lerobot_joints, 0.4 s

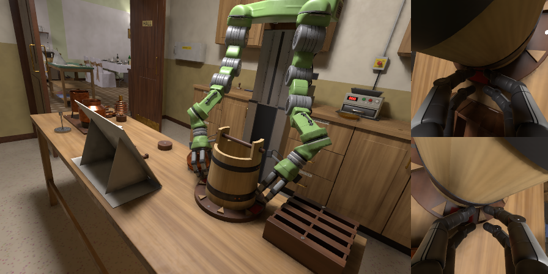R joints -22 14 35 27 46 -60 7, 592 113 58, 26 52 -81, 89 18 41, 13, tips 18 -14 146, 18 15 147, -18 14 146, -18 -15 147. L joints 33 -3 37 53 59 -90 -6, 543 348 66, 45 -32 -84, -89 -17 -41, 12, tips 18 14 146, 18 -15 147, -18 -14 147, -18 14 147. Torso joints 771. Base. Camera 1152 587 484, -71 -62 -35, -68 72 11
{"right_j1.pos": -21.9, "right_j2.pos": 14.2, "right_j3.pos": 34.7, "right_j4.pos": 27.3, "right_j5.pos": 45.6, "right_j6.pos": -60.3, "right_j7.pos": 7.1, "right_grip.pos": 10, "right_thumb_x.pos": 18.0, "right_thumb_y.pos": -13.8, "right_thumb_z.pos": 146.0, "right_index_x.pos": 18.4, "right_index_y.pos": 14.9, "right_index_z.pos": 146.7, "right_middle_x.pos": -18.4, "right_middle_y.pos": 14.1, "right_middle_z.pos": 146.4, "right_ring_x.pos": -18.4, "right_ring_y.pos": -14.9, "right_ring_z.pos": 146.9, "left_j1.pos": 33.3, "left_j2.pos": -2.8, "left_j3.pos": 36.6, "left_j4.pos": 53.1, "left_j5.pos": 58.7, "left_j6.pos": -90.5, "left_j7.pos": -6.0, "left_grip.pos": 10, "left_thumb_x.pos": 18.3, "left_thumb_y.pos": 13.5, "left_thumb_z.pos": 145.8, "left_index_x.pos": 18.4, "left_index_y.pos": -14.7, "left_index_z.pos": 146.7, "left_middle_x.pos": -18.4, "left_middle_y.pos": -14.3, "left_middle_z.pos": 146.8, "left_ring_x.pos": -18.4, "left_ring_y.pos": 14.4, "left_ring_z.pos": 146.5, "t1.pos": 771.2, "forward.pos": 0.0, "left.pos": 0.0, "turn_left.pos": 0.0}

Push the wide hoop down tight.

{"right_j1.pos": -22.3, "right_j2.pos": 15.8, "right_j3.pos": 32.6, "right_j4.pos": 26.5, "right_j5.pos": 45.9, "right_j6.pos": -58.5, "right_j7.pos": 5.9, "right_grip.pos": 13, "right_thumb_x.pos": 21.9, "right_thumb_y.pos": -17.9, "right_thumb_z.pos": 148.3, "right_index_x.pos": 18.4, "right_index_y.pos": 14.2, "right_index_z.pos": 146.8, "right_middle_x.pos": -18.4, "right_middle_y.pos": 14.4, "right_middle_z.pos": 146.5, "right_ring_x.pos": -18.4, "right_ring_y.pos": -14.8, "right_ring_z.pos": 147.0, "left_j1.pos": 32.7, "left_j2.pos": -2.4, "left_j3.pos": 35.7, "left_j4.pos": 52.5, "left_j5.pos": 58.5, "left_j6.pos": -89.0, "left_j7.pos": -6.2, "left_grip.pos": 10, "left_thumb_x.pos": 22.6, "left_thumb_y.pos": 15.4, "left_thumb_z.pos": 147.8, "left_index_x.pos": 18.4, "left_index_y.pos": -14.3, "left_index_z.pos": 146.6, "left_middle_x.pos": -18.4, "left_middle_y.pos": -14.0, "left_middle_z.pos": 146.1, "left_ring_x.pos": -18.4, "left_ring_y.pos": 14.2, "left_ring_z.pos": 145.9, "t1.pos": 770.9, "forward.pos": 0.0, "left.pos": 0.0, "turn_left.pos": 0.0}
